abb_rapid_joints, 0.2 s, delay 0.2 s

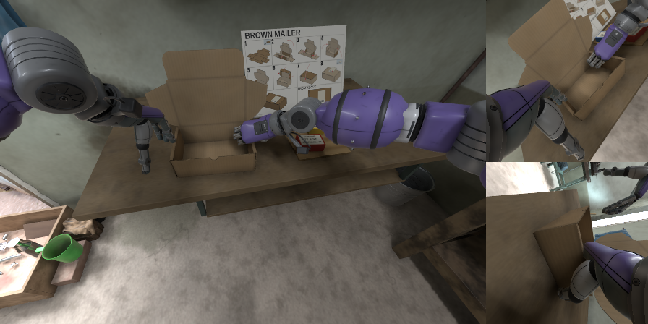R joints 110 49 -97 92 89 -23 -64, 631 -128 848, 65 0 -76, 1 100 0, 29, tips 15 25 124, 21 69 125, 4 69 125, -13 70 121. L joints 132 49 -98 117 72 -67 52, 512 115 955, -10 4 -99, -93 34 10, 96, tips 15 9 124, 21 -102 126, 4 -103 125, -12 -103 122. Torso joints 369. Base. Camera 182 -15 1247, 66 -13 -74, -19 -98 0
T_ROB_R: MoveAbsJ [109.9,48.7,-97.3,92.5,89.4,-22.6,-64.0], vmax, fine, tool0;
T_ROB_R: g_MoveTo 29.4;
T_ROB_R: Set_thumb [14.9,24.9,124.0];
T_ROB_R: Set_index [21.0,69.5,125.3];
T_ROB_R: Set_middle [3.5,69.3,125.2];
T_ROB_R: Set_ring [-12.7,70.0,121.4];
T_ROB_L: MoveAbsJ [131.5,49.5,-97.7,116.9,72.4,-67.0,52.3], vmax, fine, tool0;
T_ROB_L: g_MoveTo 96.0;
T_ROB_L: Set_thumb [14.8,9.3,123.8];
T_ROB_L: Set_index [21.3,-101.9,125.5];
T_ROB_L: Set_middle [4.0,-102.6,125.4];
T_ROB_L: Set_ring [-12.5,-103.0,122.0];
Set_torso [369.5];
Set_base [0.0,0.0,0.0];

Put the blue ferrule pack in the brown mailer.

T_ROB_R: MoveAbsJ [112.9,51.3,-98.0,100.0,76.5,-26.0,-45.0], vmax, fine, tool0;
T_ROB_R: g_MoveTo 49.6;
T_ROB_R: Set_thumb [14.9,15.2,124.0];
T_ROB_R: Set_index [21.1,79.1,125.4];
T_ROB_R: Set_middle [4.0,78.5,125.2];
T_ROB_R: Set_ring [-12.7,78.7,121.4];
T_ROB_L: MoveAbsJ [131.5,49.7,-97.6,116.8,72.3,-66.8,52.1], vmax, fine, tool0;
T_ROB_L: g_MoveTo 94.8;
T_ROB_L: Set_thumb [14.7,6.8,124.6];
T_ROB_L: Set_index [21.3,-102.0,125.5];
T_ROB_L: Set_middle [3.9,-101.2,125.3];
T_ROB_L: Set_ring [-12.5,-102.0,122.0];
Set_base [-0.1,0.0,0.0];
